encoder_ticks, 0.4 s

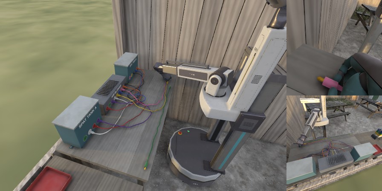R joints 35 76 147 -33 -97 163, 441 -430 3, 2 -42 -91, -99 11 -8, 0, tips 18 34 104, 19 59 103, 7 33 81, -8 30 73, -17 31 64. Torso joints 662. Base. Camera 410 1046 902, 15 -77 -62, -98 -21 2
2443,2910,147,1667,942,3905,0,18,34,104,19,59,103,7,33,81,-8,30,73,-17,31,64,662,0,0,2048

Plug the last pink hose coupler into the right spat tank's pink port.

2417,2979,124,1643,931,3796,0,19,45,97,22,48,96,7,32,74,-8,29,67,-16,30,59,662,0,0,2048
